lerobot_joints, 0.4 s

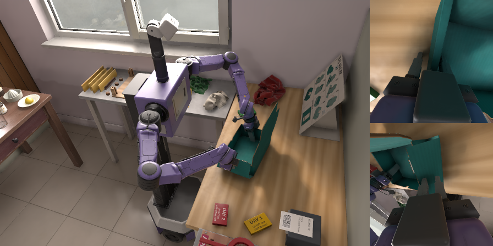R joints 84 73 82 121 -64 -63 72, 438 -185 126, 11 49 -87, -19 -85 -50, 20. L joints 83 42 71 105 -98 -70 79, 505 134 21, 27 -7 -96, -23 -97 0, 44. Torso joints 824. Base. Camera 611 -1069 1219, -31 68 -66, 94 32 -11
{"right_j1.pos": 84.1, "right_j2.pos": 73.1, "right_j3.pos": 82.3, "right_j4.pos": 121.2, "right_j5.pos": -64.4, "right_j6.pos": -63.2, "right_j7.pos": 71.9, "right_grip.pos": 22, "left_j1.pos": 82.7, "left_j2.pos": 42.1, "left_j3.pos": 71.0, "left_j4.pos": 105.3, "left_j5.pos": -97.6, "left_j6.pos": -70.0, "left_j7.pos": 79.1, "left_grip.pos": 46, "t1.pos": 823.8, "forward.pos": 0.0, "left.pos": 0.0, "turn_left.pos": 0.0}

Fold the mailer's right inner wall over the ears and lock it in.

{"right_j1.pos": 83.1, "right_j2.pos": 71.0, "right_j3.pos": 81.3, "right_j4.pos": 120.1, "right_j5.pos": -66.5, "right_j6.pos": -61.0, "right_j7.pos": 72.1, "right_grip.pos": 82, "left_j1.pos": 81.6, "left_j2.pos": 41.5, "left_j3.pos": 70.6, "left_j4.pos": 104.4, "left_j5.pos": -100.0, "left_j6.pos": -68.8, "left_j7.pos": 79.9, "left_grip.pos": 46, "t1.pos": 823.0, "forward.pos": 0.0, "left.pos": 0.0, "turn_left.pos": 0.0}
